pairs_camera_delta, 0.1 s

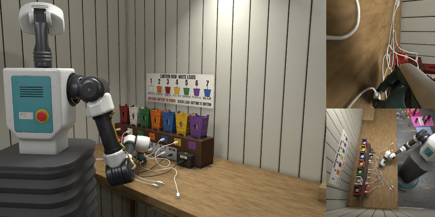R -108 290 1597, 42 58 70, -82 -8 57, 0, tips 15 37 125, 17 58 126, 7 44 64, -10 42 57, -22 41 52. Base. Camera 530, 0 -99 -14

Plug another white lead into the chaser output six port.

position x=-5 y=-23 z=-8 rotation rx=+0.1 ry=+0.0 rz=-0.1 grip=+1 thumb thumb_x=+2 thumb_y=+18 thumb_z=-7 index index_x=+2 index_y=-19 index_z=-8 middle middle_x=+0 middle_y=+1 middle_z=+0 ring ring_x=+0 ring_y=+1 ring_z=-1 little little_x=+0 little_y=+1 little_z=-1
